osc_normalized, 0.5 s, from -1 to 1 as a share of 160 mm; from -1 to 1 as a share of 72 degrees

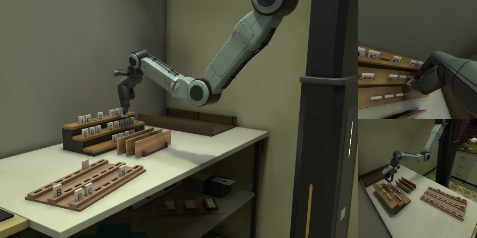R 789 -55 165, 4 -2 -100, 89 -44 5, 0, tips 19 43 149, 22 65 150, 8 54 78, -14 51 70. Base. Camera -455 1198 477, 59 -78 -20, -80 -60 1

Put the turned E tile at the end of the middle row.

[0.238, -0.634, 0.087, -0.003, -0.001, 0.278, 1.00, 0.000, 0.000, 0.000, 0.000, 0.000, 0.000, 0.000, 0.000, 0.000, 0.000, 0.000, 0.000, 0.000, 0.000, 0.000]
